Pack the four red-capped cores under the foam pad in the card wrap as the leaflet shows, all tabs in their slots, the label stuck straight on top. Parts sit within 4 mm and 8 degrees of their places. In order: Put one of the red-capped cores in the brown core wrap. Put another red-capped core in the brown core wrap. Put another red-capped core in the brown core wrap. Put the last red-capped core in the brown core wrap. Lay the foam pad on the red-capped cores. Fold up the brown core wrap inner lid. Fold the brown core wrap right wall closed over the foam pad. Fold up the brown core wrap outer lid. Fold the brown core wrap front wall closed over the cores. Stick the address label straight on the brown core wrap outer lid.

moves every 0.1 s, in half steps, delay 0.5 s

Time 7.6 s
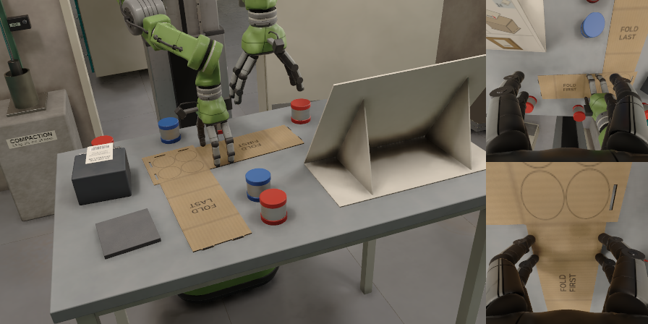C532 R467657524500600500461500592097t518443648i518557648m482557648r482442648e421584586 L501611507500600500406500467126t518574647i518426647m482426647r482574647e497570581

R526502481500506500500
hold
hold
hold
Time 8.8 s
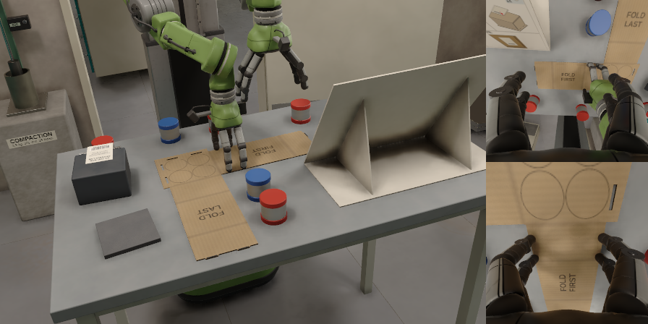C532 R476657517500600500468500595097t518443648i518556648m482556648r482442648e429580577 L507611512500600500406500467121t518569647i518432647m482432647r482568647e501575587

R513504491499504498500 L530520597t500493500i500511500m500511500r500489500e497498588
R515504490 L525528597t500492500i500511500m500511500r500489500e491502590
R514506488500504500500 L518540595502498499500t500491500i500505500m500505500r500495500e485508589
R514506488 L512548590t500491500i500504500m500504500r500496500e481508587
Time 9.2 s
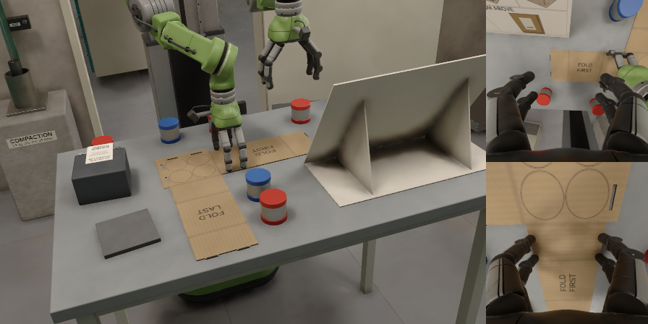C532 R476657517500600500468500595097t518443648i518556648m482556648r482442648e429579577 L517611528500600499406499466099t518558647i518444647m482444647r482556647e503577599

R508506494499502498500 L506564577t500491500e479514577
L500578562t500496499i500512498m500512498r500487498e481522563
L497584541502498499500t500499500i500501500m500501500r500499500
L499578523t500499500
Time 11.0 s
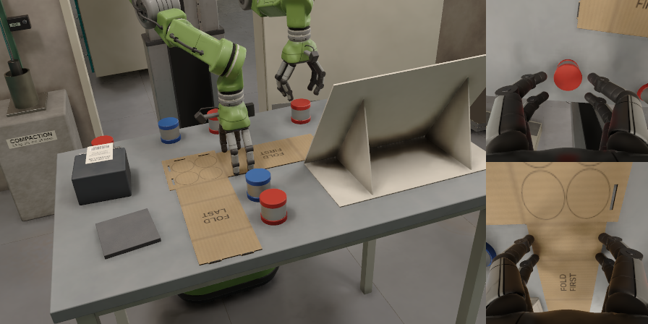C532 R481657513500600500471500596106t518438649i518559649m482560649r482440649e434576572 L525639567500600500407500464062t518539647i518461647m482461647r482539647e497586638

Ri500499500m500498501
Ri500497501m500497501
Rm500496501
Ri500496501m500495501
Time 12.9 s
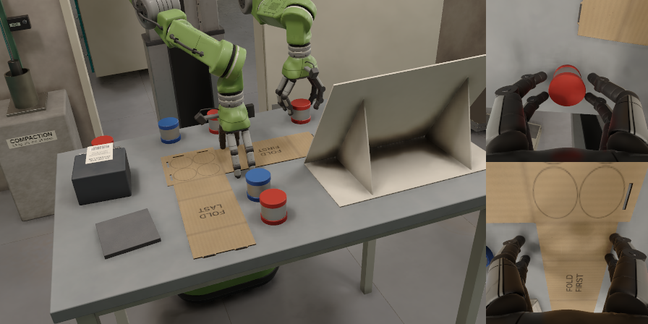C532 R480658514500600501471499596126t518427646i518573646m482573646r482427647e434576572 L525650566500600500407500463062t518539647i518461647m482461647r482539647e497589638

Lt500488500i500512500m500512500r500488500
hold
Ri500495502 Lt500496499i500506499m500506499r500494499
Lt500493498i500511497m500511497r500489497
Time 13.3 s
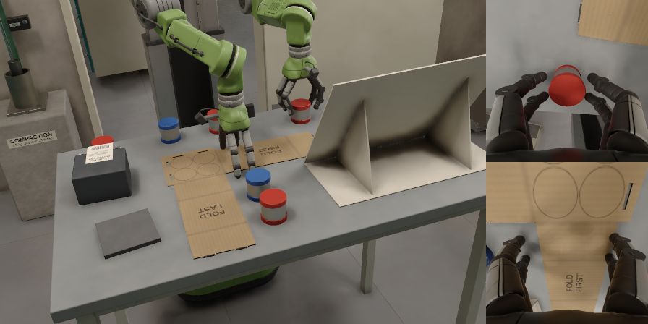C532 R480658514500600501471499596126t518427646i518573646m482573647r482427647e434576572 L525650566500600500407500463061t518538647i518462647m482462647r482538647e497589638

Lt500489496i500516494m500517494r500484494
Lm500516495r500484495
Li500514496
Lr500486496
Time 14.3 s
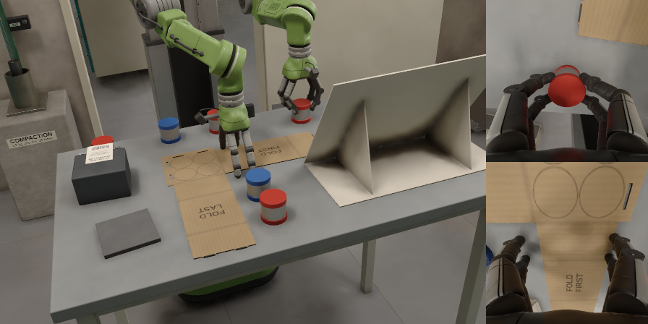C532 R480658514500600501471499596126t518427646i518573647m482573647r482427647e434576572 L525650566500600500407500463035t519525646i518474646m482474646r482526646e497589638

L498496501
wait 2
R499502496m500496501
R501500492494500499500
R501500484
R503502480
R504502478m500497501
R503502480
R499500488m500498501
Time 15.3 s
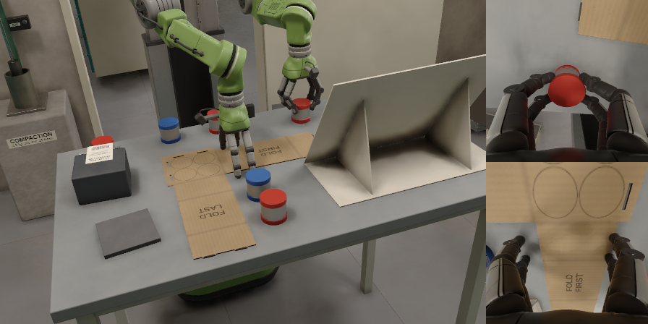C532 R481657513500600500471500596126t518427646i518572647m482572647r482427647e434576572 L525650566500600500407500463035t519525646i518474646m482474646r482526646e497589638

R498496497
R497480500i500496501
R498468501 L497496502
R498474501i500501500m500501500
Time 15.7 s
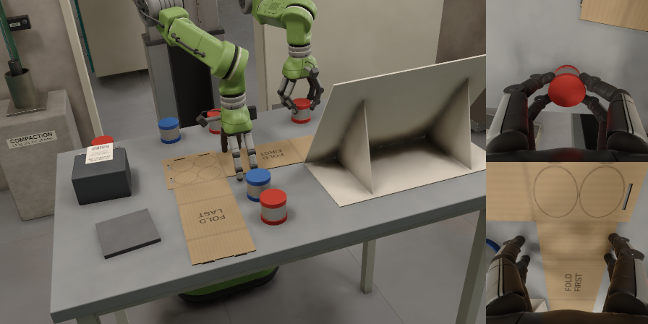C532 R482657509500600500471500596126t518427646i518572647m482572647r482427647e436573568 L525650566500600500407500463035t519525646i518474646m482474646r482526646e497589638

Ri500504499m500502499
hold
Rm500502499
R494494502t500504500i500499499m500498500r500503500 L498492501
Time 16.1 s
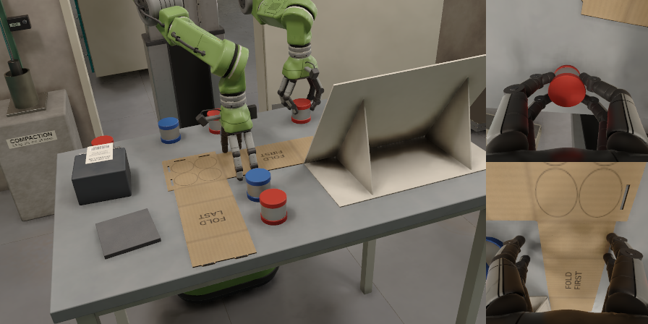C532 R482654508501600499471502596125t518427646i518569648m482570648r482427647e436573569 L525650566500600500407500463035t519525646i518474646m482474646r482526646e497589638

R471474508t500509500i500493499m500492500r500508500 L498462501500498500500
R443452513500502500500t500513500i500489499m500488500r500512500 L498430501500494500500
R419444521500504500500t500511500i500489500m500489500r500511500 L504408502500480500500
R406446523t500508500i500489500m500490500r500511500 L514404502500468500500
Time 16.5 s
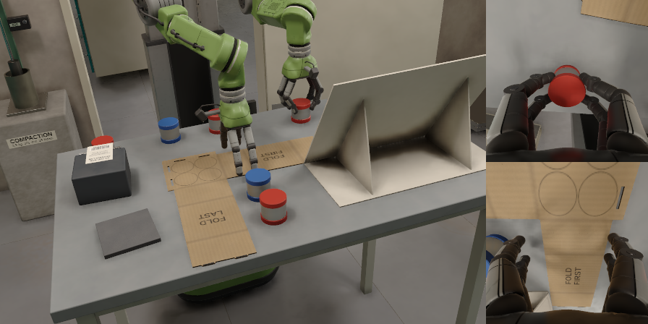C532 R482653508501600498471502596126t518427646i518572647m482572647r482427647e435573569 L525650566500600500407500463035t519525646i518474646m482474646r482526646e497589639

R400454525503502500500i500488500m500489500r500511500 L537414496500462500500
R397462524503504500500t500504500i500489500m500489500r500511500 L557434494500462500500
R396472523t500505500i500489500m500489500r500511500 L564468494501466502500
R394478524502502503500t500507500i500488500m500489500r500511500 L555494495501472502500
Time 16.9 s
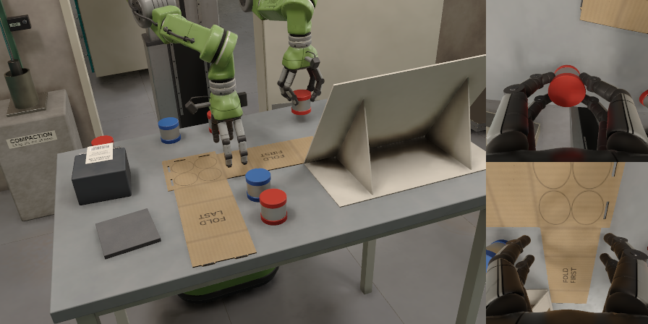C532 R472645510501600498472502596106t518440647i518562647m482561647r482438647e428576575 L525638566500600500409500458035t519525646i518474646m482474646r482526646e497586638

R393482525502504503500t500508500i500490500m500490500r500510500 L533506498502484499500
R391484526t500508500i500495500m500496500r500504500
R388488526t500509500i500497500m500496500r500504500
R387492527501502502500t500499500m500499500r500501500
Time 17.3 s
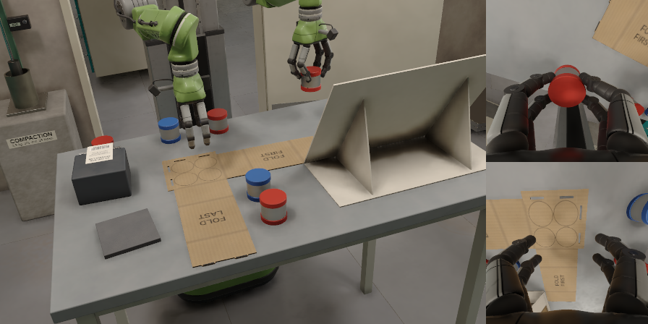C532 R454637514502600498475503597089t518445647i518550647m482550647r482449647e418578582 L534625565500600499422499438034t519525646i518475646m482474646r482526646e500582634

R389498527503504500500t500501500i500492499m500491499r500509499
R390502525502504503500t500502500i500499500m500499500r500501500
R391508523502504503500t500505500
R394514524t500505500m500503500
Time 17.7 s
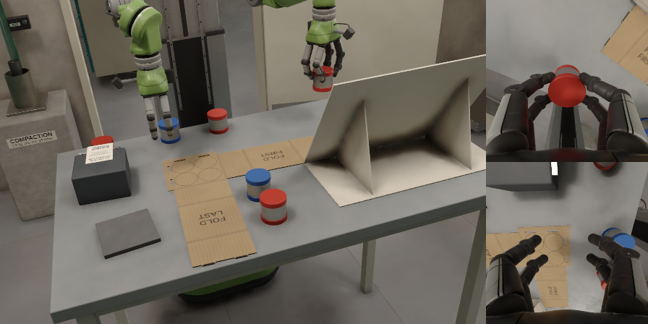C532 R432634519501600498476502597070t518454647i518540647m482541647r482459647e409579592 L540626565499600500428500430034t519525646i518475646m482475646r482526646e503581630

R415526522501502502500
R438532517
R465524510
hold
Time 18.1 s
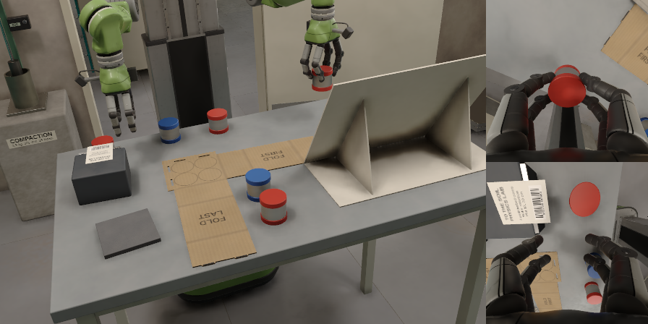C532 R409633524501600499479501598063t518457647i518536646m482537647r482463647e403579600 L540626565500600500428500430034t519525646i518475646m482475646r482526646e503581630

hold
hold
hold
R500498503500502500500
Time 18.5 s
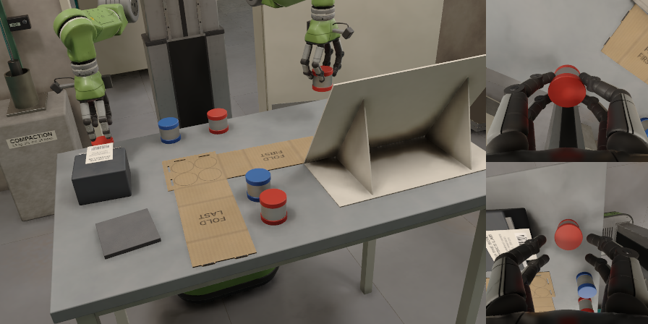C532 R393639527501600500480500598062t518461647i518538647m482539647r482461647e400581604 L540626565500600500428500430034t519525646i518475646m482475646r482526646e503581630

L500498503
hold
L500498503
hold
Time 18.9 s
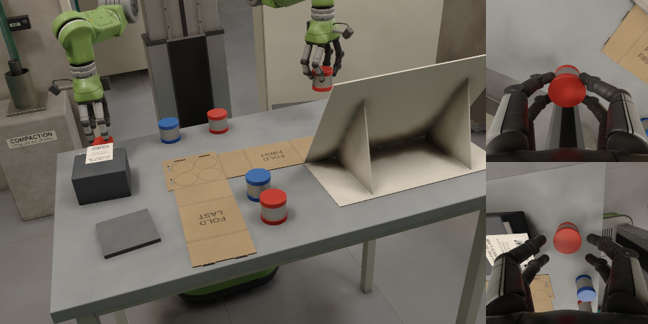C532 R393639527500600500480500598062t518461647i518538647m482539647r482461647e400581604 L540626565500600500428500430034t519525646i518475646m482475646r482526646e503581630

Li501514496m501514496r501486496
R498502501 Li501514496m501514496r501486496
R498522501 Li501514496m501514496r501486496
R500540503 Li501514496m501514496r501486496
R500548503e500510500 Li501514496m501514496r501486496
R500544503e500506500 Li501514496m501514496r501486496
R500526503 Li501514496m501514496r501486496
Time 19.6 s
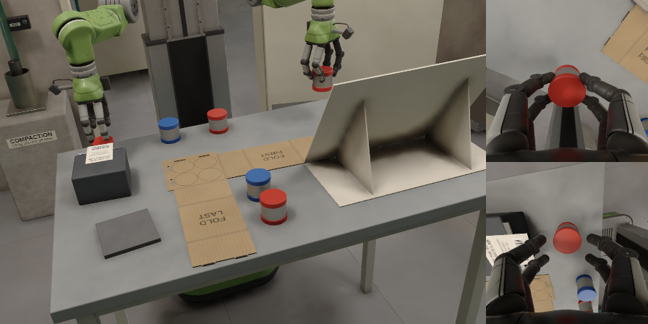C532 R393639527500600500481500598062t518461647i518538647m482539647r482461647e400581604 L540626565500600500428500430034t519525646i518475646m482474646r482526646e503581630

R500508503 Li501514496m501514496r501486496
Li501514496m501514496r501486496
Li501514496m501514496r501486496
Rt500503500i500497500m500497500r500503500 Li502514496m502514496r502486496
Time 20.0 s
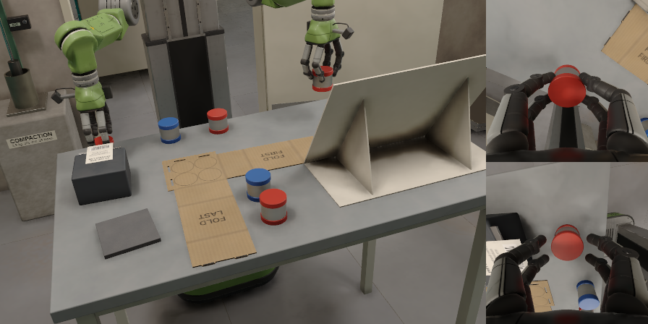C532 R393646527500600500481500598062t518461647i518539647m482539647r482461647e400583604 L540626565500600500428500430034t519525646i518475646m482474646r482526646e503581630

Rt500508500i500492500m500492500r500508500 Li502514496m502514496r502486496
Rt500512500i500488500m500488500r500512500 Li502514496m502514496r502486496
Rt500512500i500488500m500488500r500512500 Li502514496m502514495r502486495
Rt500505500i500496500m500495500r500504500 Li502514496m502514495r502486495
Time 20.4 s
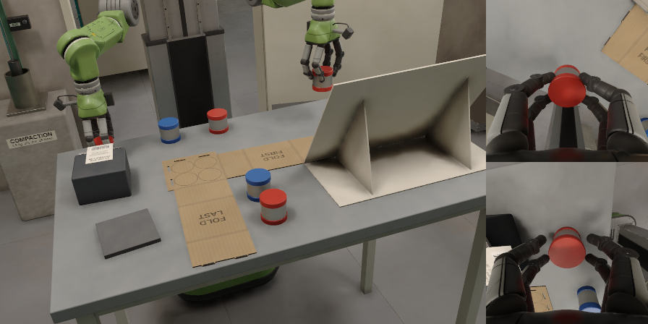C532 R393650527500600500481500598062t518461647i518539647m482539647r482461647e400583604 L540626565500600500428500430034t519525646i518475646m482474646r482526646e503581630

Rt500503499i500494499m500494499r500506499 Li502514496m502514496r502486496
Rt500507497i500488496m500488496r500512496 Li502514496m502514496r502486496
Rt500511497i500483495m500483495r500517495 Li502514496m502514496r502486496
Rt500511497r500516495 Li502514496m502514496r502486496
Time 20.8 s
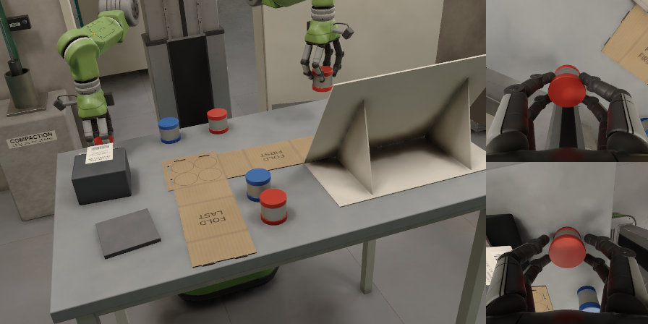C532 R393650527500600500481500598045t518470647i518531647m482531647r482469647e400583604 L540626565500600500428500430034t519525646i518475646m482474646r482526646e503581630

Ri500486496m500486496 Li502514496m502514496r502486496
Li502514496m502514496r502486496
Rr500514496 Li502514496m502514496r502486496
Li502514496m502514496r502486496
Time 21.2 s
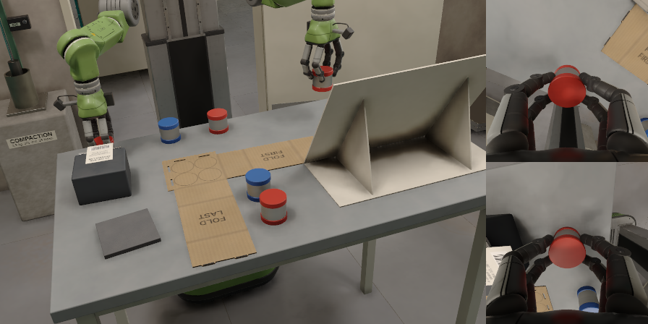C532 R393650527500600500481500598038t518473646i518527647m482528646r482473647e400583604 L540626565500600500428500430034t519525646i518475646m482475646r482525646e503581630

Li502514496m502514496r502486496
Li502514496m502514496r502486496
Lt499491498i502514496m502514496r502486496
R501496502 Li502514496m502514496r502486496
Li502514496m502514496r502486496
Lt499491497i502514496m502514496r502486496
Li502514496m502514496r502486496
Li502514496m502514496r502486496
R500478503 L483496493i502514496m502514496r502486496
R500446503 L454496474i502514496m502514496r502486496
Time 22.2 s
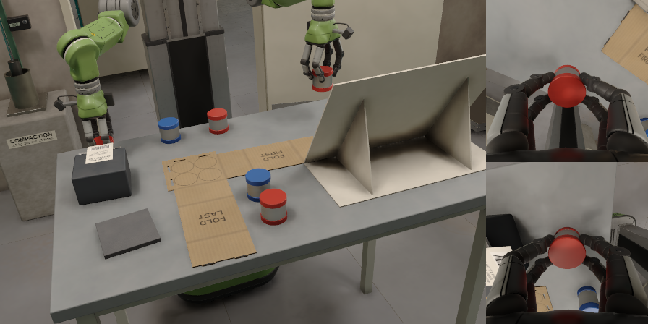C532 R393650527500600500481500598036t519474646i518526646m482526646r482474646e400583604 L540626565500600500428500430034t519525646i518475646m482475646r482525646e503581630

R493416500 L430498457i502514496m502514496r502486496
R484398499 L415498445i502514496m502514496r502486496
R464402494 L407498441i502514496m502514496r502486496
R436424489 L404496441498498501500i502514496m502514496r502486496
R425456487 L404498441i502514496m502514496r502486496
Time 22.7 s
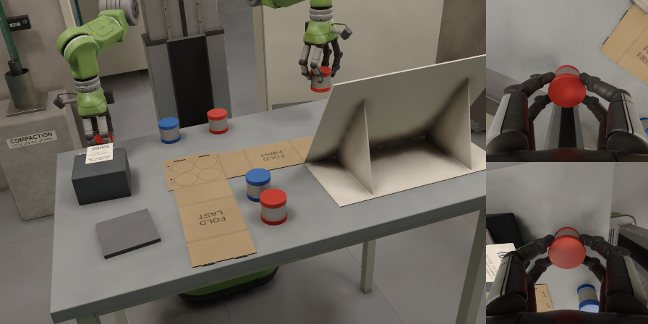C532 R393645527500600500481500598036t519474646i518526646m482526646r482474646e400582605 L536626562500600500428500430034t519525646i518475646m482475646r482525646e502581630

R433488489 L404498441i502514496m502514496r502486496
R455506495 L405500442i502514496m502514496r502486496
R480506500 L407500441i502514496m502514496r502486496
L408502443i502514496m502514496r502486496
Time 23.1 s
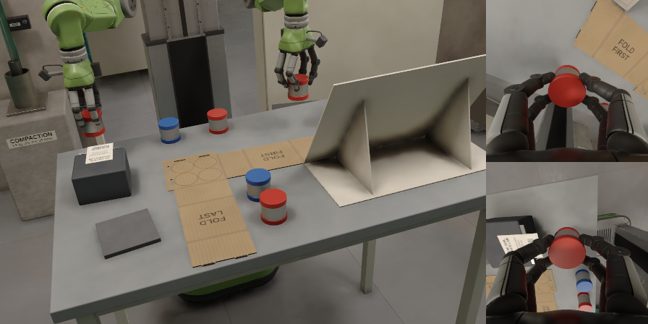C532 R388628526500600499481501598036t519474646i518526646m482526646r482474646e400577603 L520626552500600501428501430034t519525646i518475646m482474646r482525646e501581625

L408502443i502514496m502514496r502486496
L408506443i502514496m502514496r502486496
R501496504 L407508441i502514496m502514496r502486496
L408514443i502514496m502514496r502486496
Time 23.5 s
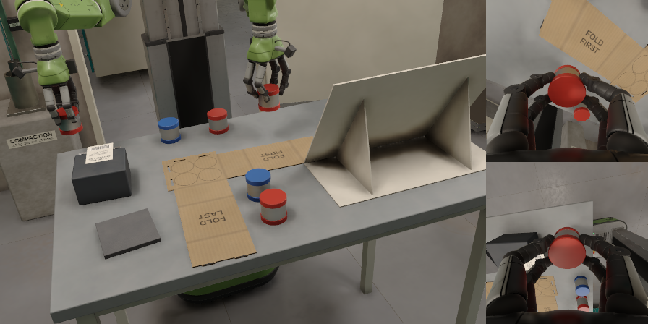C532 R376626524501600500481500598036t519474646i518526646m482526646r482474646e397574598 L497627537501600501429501430034t519525646i518475646m482475646r482525646e495581613

L411524443i502514496m502514496r502486496
L425536453i502514496m502514496r502486496
L448546468i502514496m502514496r502486496
L471540484i502514496m502514496r502486496
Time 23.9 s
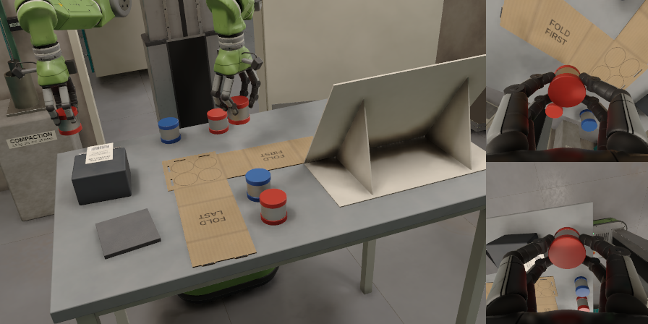C532 R376626524500600500481500598036t519474646i518526646m482526646r482474646e397574598 L480629526500600501429501430034t519525646i518475646m482474646r482525646e490578603

L489520495i502514496m502514496r502486496
Li502514496m502514496r502486496
Li502514496m502514496r502486496
Li502514496m502514496r502486496
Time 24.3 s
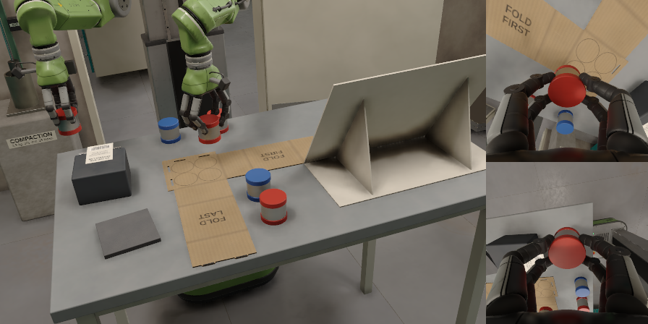C532 R376626524500600500481500598036t519474646i518526646m482526646r482474646e397574598 L462637515501600501429502430034t519525646i518475646m482475646r482525646e480572589

Li502514496m502514496r502486496
Li502514496m502514496r502486496
R501498502 L504496502i502514496m502514496r502486496
Li502514496m502514496r502486496
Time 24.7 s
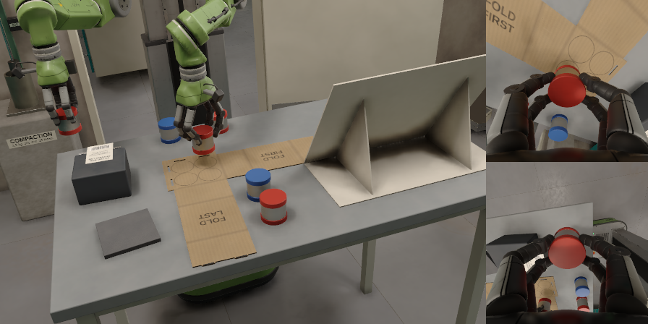C532 R376626524500600500481500598036t519474646i518526646m482526646r482474646e397574598 L460640514500600500429500430034t519525646i518475646m482475646r482525646e480572588

Li502514496m502514496r502486496
Li502514496m502514496r502486496
R502496503 Li502514496m502514496r502486496
L502500503i502514496m502514496r502486496
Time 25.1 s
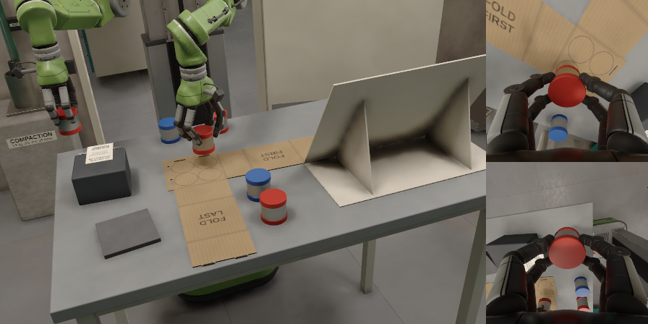C532 R376626524500600500481500598036t519474646i518526646m482526646r482474646e397574598 L460640514500600500429500430034t519525646i518475646m482475646r482525646e480573589

L501516502i502514496m502514496r502486496
L501530502i503514496m503514496r503486496
L501532504i503514496m503514496r503486496
L501526504i503514496m503514496r503486496
L501520504i503514496m503514496r503486496
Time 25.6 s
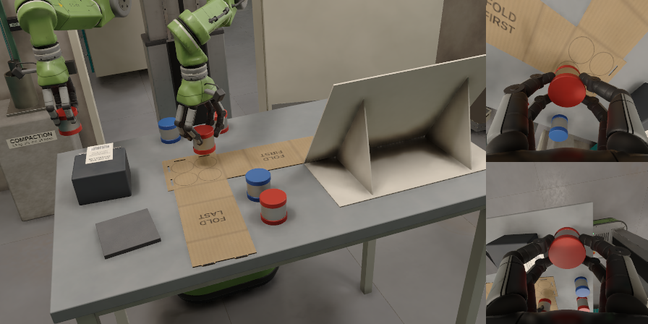C532 R376626524500600500481500598036t519474646i518526646m482526646r482474646e397574598 L461640514500600500429500430034t519525646i518475646m482475646r482525646e480573589

L502514503i503514496m503514496r503486496
Li503514496m503514496r503486496
Li503514496m503514496r503486496
Li503514496m503514496r503486496
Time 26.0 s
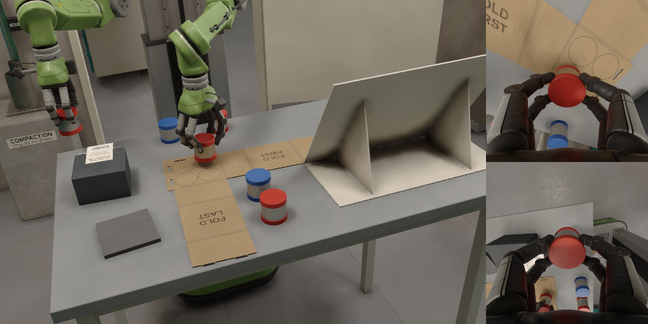C532 R376626524500600500481500598036t519474646i518526646m482526646r482474646e397574598 L460646514500600501429500430034t519525646i518475646m482475646r482525646e480573588

Li503514496m503514496r503486496
Li503514496m503514496r503486496
Li503514496m503514496r503486496
L501496504i503514496m503514496r503486496
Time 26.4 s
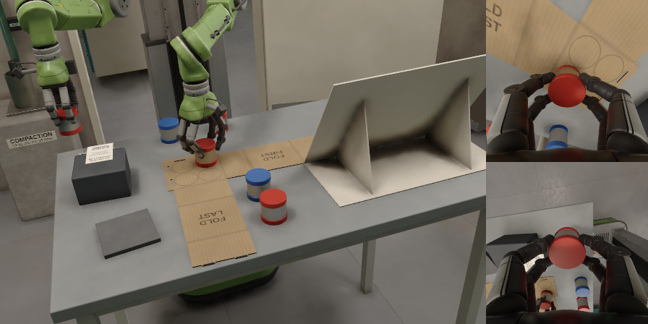C532 R376626524500600500481500598036t519474646i518526646m482526646r482474646e397574598 L461649513500600500429500430034t519525646i518475646m482475646r482525646e480573587

Li503514496m503514496r503486496
Li503514496m503514496r503486496
Li503514496m503514496r503486496
Li503514496m503514496r503487496
Ri501486496m501486496r501514496 Li503514496m503514496r503487496
Ri501486496m501486496r501514496 Lt499495498i501507498m501507498r501493498
Ri501486496m501486496r501514496 Lt500499500i500501500m500501500r500499500
Ri501486496m501486496r501514496 Lt500501500i500499500m500499500r500501500
Ri501486496m501486496r501514496 Lt500502500i500498500m500498500r500501500
Ri501486496m501486496r501514496 Lt500502500i500498500m500498500r500502500
Ri501486496m501486496r501514496 Lt500502500i500498500m500498500r500502500
Ri501486496m501486496r501514496 Lt500509500i500491500m500492500r500509500
Ri501486496m501486496r501514496 Lt500508500i500490500m500490500r500510500
Ri501486496m501486496r501514496 Li500492500m500493500r500507500
Ri502486496m502486496r502514496 Li500497500m500497500
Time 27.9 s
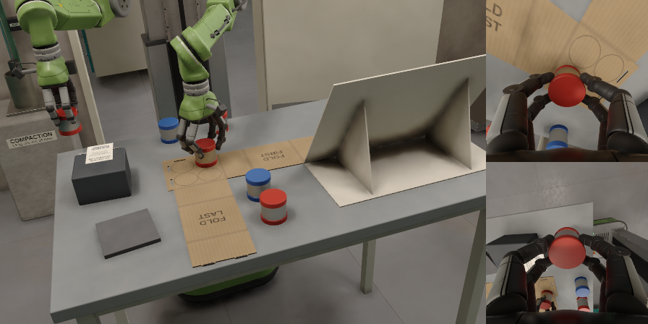C532 R376626524500600500481500598036t519474646i518526646m482526646r482474646e397574598 L461649514500600500429500430039t519527646i518473646m482472646r482528646e480573588

Ri502486496m502486496r502514496
Ri502486496m502486496r502514496 Li500501500
Ri502486496m502486496r502514496
Ri502486496m502486496r502514496
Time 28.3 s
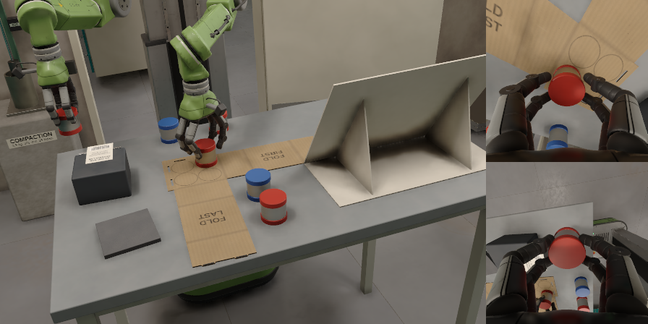C532 R376626524500600500481500598036t519474646i518526646m482526646r482474646e397574598 L461649514500600500429500430052t519534646i518466646m482466646r482534646e480573588

Ri502486496m502486496r502514496
R520494500i502486496m502486496r502514496 L501492504
R550492494500498500500i502486496m502486496r502514496 L502480503
R580492488i502486496m502486496r502514496 L502464503
R599492484500496500500i502486496m502486496r502514496 L502454503
R608494482i502486496m502486496r502514496 L509438509
R610494483i502486496m502486496r502514496 L522420517
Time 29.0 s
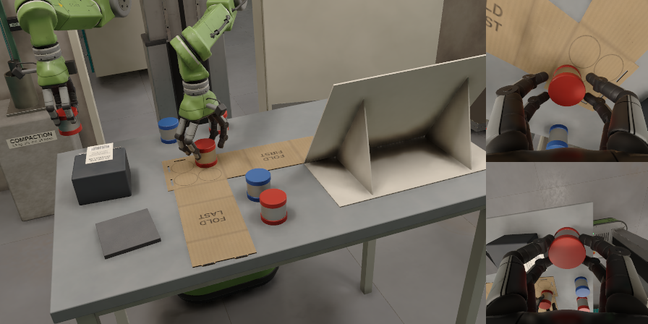C532 R376626524500600500481500598036t519474646i518526646m482526646r482474646e397574598 L461649514500600500429500430057t519536646i518463646m482463646r482537646e480573588

R609496484499498498500i502486496m502486496r502514496 L544418530
R609496484i502486496m502486496r502514496 L567428546
R608498482499496498500i502486496m502486496r502514496 L585448557502498499500
R609500481i502486496m502486496r502514496 L594462563
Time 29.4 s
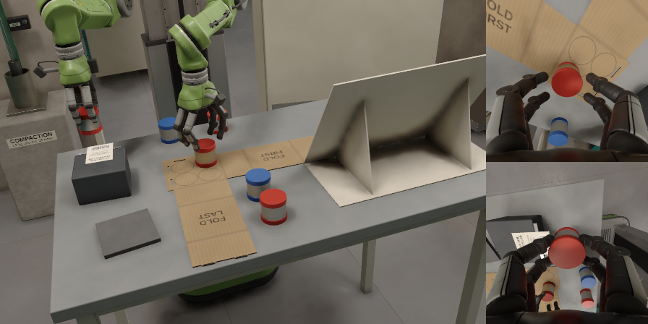C532 R396625520500600500478500598036t519474646i518526646m482526646r482474646e400575596 L461639514500600500429500430057t519536646i518463646m482463646r482537646e480573589

R609504481i502486496m502486496r502514496 L598474565
R607508481499498498500i502486496m502486496r502514496 L600482564
R594518484i502486496m502486496r502514496 L601488566
R568530488497498500500i502486496m502486496r502514496 L599492567
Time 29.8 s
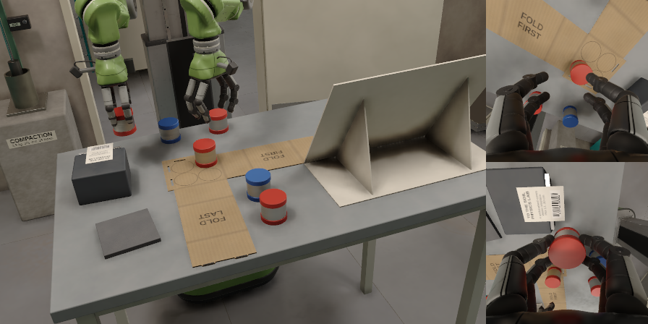C532 R418625516500600500477500597036t519474646i518526646m482526646r482474646e405575591 L473625522499600499429499430057t519536646i518464646m482463646r482537646e486576598

R540528494i502486496m502486496r502514496 L599494567
R516514498499498498500i502486496m502486496r502514496 L600496568
Ri502486496m502486496r502514496 L599498570
Ri502486496m502486496r502514496 L598502568
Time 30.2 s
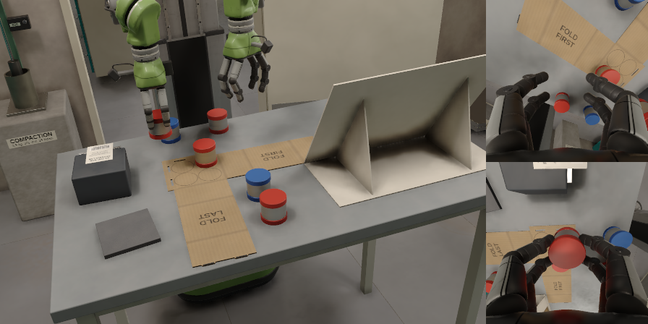C532 R438627512500600501475499597036t519474646i518526646m482526646r482474646e411575585 L491620533499600498429498429057t519536646i518464646m482463646r482537646e492578607

Ri502486496m502486496r502514496 L599508567
Ri502486496m502486496r502514496 L601512566
Ri502486496m502486496r502514496 L588522558
Rt499510497i502486496m502486496r502514496 L570532546
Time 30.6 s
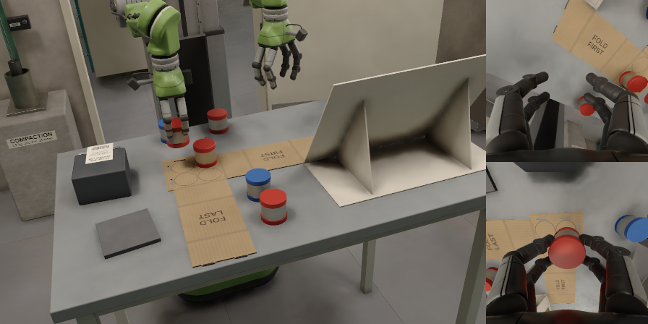C532 R446632511500600500474500597036t519474646i518526646m482526646r482474646e415577581 L514619548499600499429499429057t519536646i518464646m482463646r482537646e499578622

Ri502486496m502486496r502514496 L542532531
Ri502486496m502486496r502514496 L519516516
Ri502486496m502486496r502514496
Ri502486496m502486496r502514496
